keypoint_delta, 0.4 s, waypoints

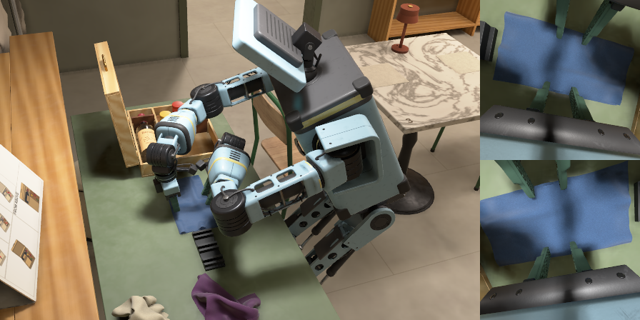R -171 1177 1246, 15 99 5, 32 0 -95, 39. L -66 1173 1277, -36 93 -12, -31 0 95, 39. Base. Camera 1192, 2 62 78, 100 -3 0

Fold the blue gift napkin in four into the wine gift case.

R499502500500501499500501499 L498503500 B500500500
